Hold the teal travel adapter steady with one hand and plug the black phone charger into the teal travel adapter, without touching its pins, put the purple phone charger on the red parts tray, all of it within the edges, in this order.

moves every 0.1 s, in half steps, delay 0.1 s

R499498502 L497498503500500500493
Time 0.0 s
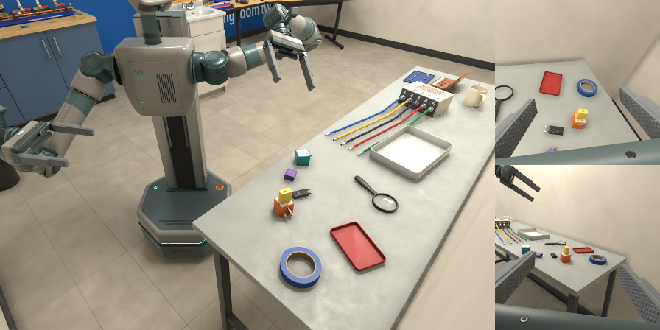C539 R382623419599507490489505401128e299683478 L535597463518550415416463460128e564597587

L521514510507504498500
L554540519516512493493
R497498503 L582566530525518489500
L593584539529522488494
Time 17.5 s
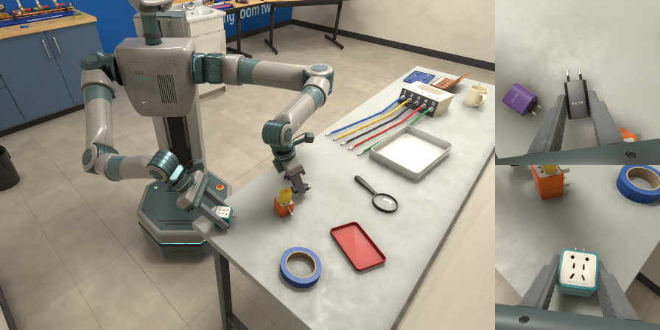C539 R483684405566574489484500401050e370662455 L543678436535593512533500405033e561608502

L432436506498510543500
L428446502495512546500
L424452497495512546500
L424458491494512547500
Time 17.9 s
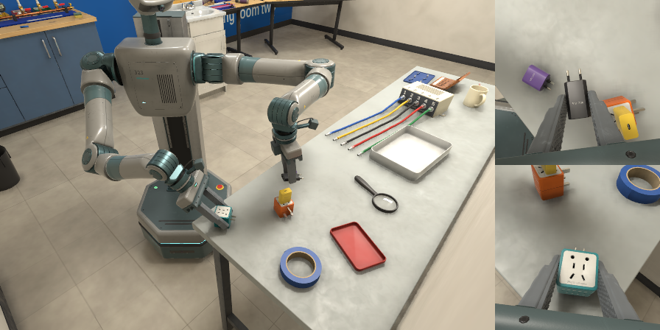C539 R483684405566574489484500401050e370661455 L533667436514599509527505404033e562605506

L425464487497512547500
L427468481496512549500
L430472475496512549500
L432476472494510547500e494506485
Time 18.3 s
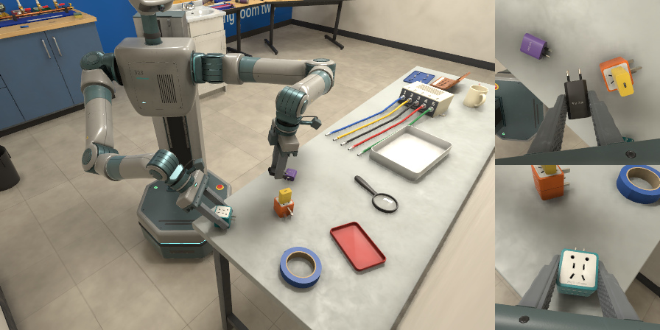C539 R483684405566574489484500401050e370661455 L521661434488599507518509402033e563606507

L433478467495510546500e493506484
L434480463494510547500
L436482462494510547500
L438486459494510547500
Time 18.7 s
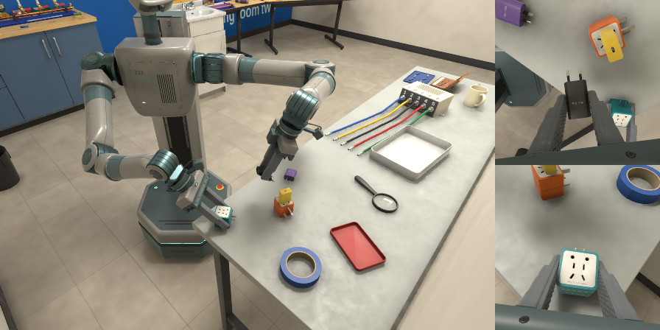C539 R483684405566574489484500401050e370662455 L510657429463592507509511401033e562607505

L439488457494512547500
L439490454494512547500
L441490453494512547500
L442492451495510546500
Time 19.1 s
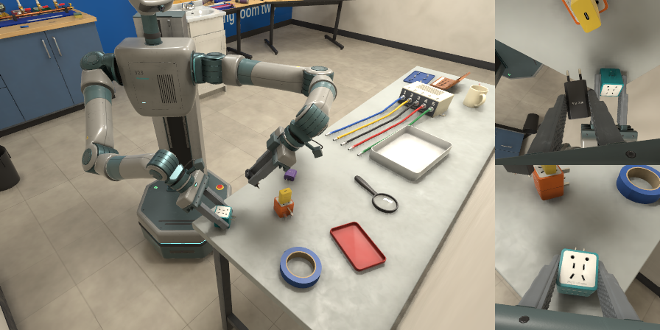C539 R483684405566574489483500401050e370662455 L500655422439579508499510400033e560611499

L442492451495510546500
L443494450495510546500e461540438
L445494451494510547500
L451500453494510545500
